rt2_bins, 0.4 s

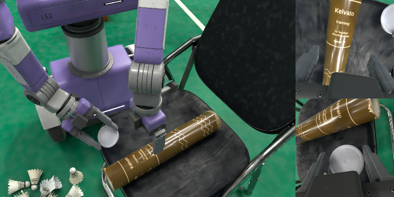R 470 -59 482, 48 57 -66, 25 -81 -52, 67. L 546 45 533, 0 0 -100, -98 -18 0, 94. Camera 933 -110 1161, -61 25 -75, 38 93 0

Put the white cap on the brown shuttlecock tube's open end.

0 146 93 127 161 163 105 99 128 128 128 128 128 128 30
